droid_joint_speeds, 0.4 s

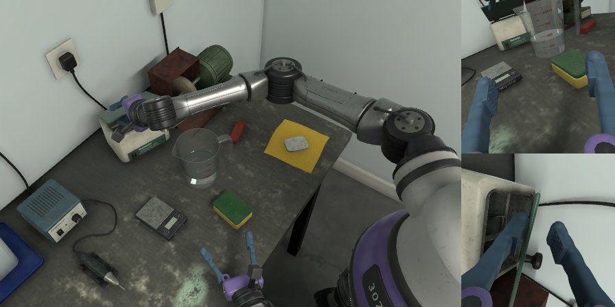R joints 76 55 -72 74 -152 70 -9, 678 -577 183, 57 -61 -55, 26 -50 83, 24. L joints 60 13 -95 88 -118 -11 -2, 447 -194 86, 19 -98 -2, -98 -19 -1, 100. Torso joints 312. Camera 504 205 970, -10 -60 -79, -99 17 0

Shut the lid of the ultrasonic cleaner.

[-0.16, 0.02, -0.06, 0.17, -0.21, 0.02, 0.27, 0.76, 0.00, 0.00, 0.00, 0.00, 0.00, 0.00, 0.00, 0.00, 0.000]
